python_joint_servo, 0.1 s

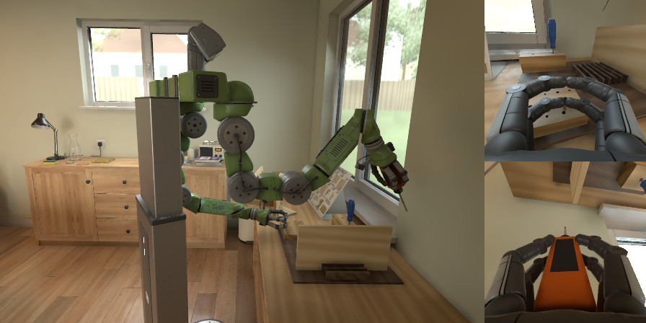R joints 25 9 65 68 56 -139 -40, 588 -420 1102, 53 -19 -83, 34 94 1, 29, tips 19 -22 145, 18 23 144, -18 26 146, -18 -25 146. L joints -7 -34 31 77 113 -45 -6, 477 -4 819, 71 -70 -10, -70 -71 0, 0, tips 18 7 130, 18 -6 130, -18 -8 131, -18 8 132. Torso joints 684. Base. Camera -334 -966 1362, 49 85 -20, 87 -50 1
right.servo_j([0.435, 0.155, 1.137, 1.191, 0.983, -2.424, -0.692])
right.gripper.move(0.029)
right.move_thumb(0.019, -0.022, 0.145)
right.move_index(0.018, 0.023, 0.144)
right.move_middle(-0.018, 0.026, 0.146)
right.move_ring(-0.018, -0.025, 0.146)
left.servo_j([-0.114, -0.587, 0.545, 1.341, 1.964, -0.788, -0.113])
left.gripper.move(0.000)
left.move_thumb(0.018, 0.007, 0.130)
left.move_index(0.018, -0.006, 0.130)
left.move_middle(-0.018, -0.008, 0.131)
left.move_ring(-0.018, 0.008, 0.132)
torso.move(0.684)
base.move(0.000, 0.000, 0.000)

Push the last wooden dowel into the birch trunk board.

right.servo_j([0.435, 0.155, 1.141, 1.189, 0.985, -2.428, -0.689])
right.gripper.move(0.014)
right.move_thumb(0.018, 0.012, 0.127)
right.move_index(0.020, -0.026, 0.108)
right.move_middle(-0.016, -0.024, 0.118)
right.move_ring(-0.016, 0.025, 0.115)
left.servo_j([-0.113, -0.574, 0.535, 1.329, 1.976, -0.791, -0.127])
left.move_thumb(0.018, 0.006, 0.129)
left.move_index(0.018, -0.003, 0.129)
left.move_middle(-0.018, -0.004, 0.129)
left.move_ring(-0.018, 0.004, 0.129)
